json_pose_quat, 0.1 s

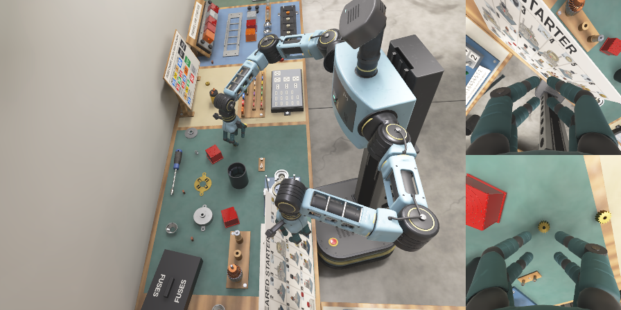R 498 -227 838, -6 6 -100, -69 -73 0, 33, tips 19 -25 131, 19 25 131, -19 25 131, -19 -25 131. L 402 374 1079, 0 -1 -100, 47 -88 1, 9, tips 19 12 131, 19 -13 131, -19 -13 131, -19 13 131. Base. Camera 503 829 2124, 2 -60 -80, -97 18 -16
{"right": {"position": [0.498, -0.227, 0.838], "rotation": [0.015, -0.928, 0.369, 0.038], "gripper": 0.033, "thumb": [0.019, -0.025, 0.131], "index": [0.019, 0.025, 0.131], "middle": [-0.019, 0.025, 0.131], "ring": [-0.019, -0.025, 0.131]}, "left": {"position": [0.402, 0.374, 1.079], "rotation": [0.003, 0.970, 0.242, -0.003], "gripper": 0.009, "thumb": [0.019, 0.012, 0.131], "index": [0.019, -0.013, 0.131], "middle": [-0.019, -0.013, 0.131], "ring": [-0.019, 0.013, 0.131]}, "base": [0.000, 0.000, 0.000]}

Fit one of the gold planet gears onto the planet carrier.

{"right": {"position": [0.497, -0.226, 0.835]}, "left": {"gripper": 0.010, "thumb": [0.019, 0.013, 0.131]}}
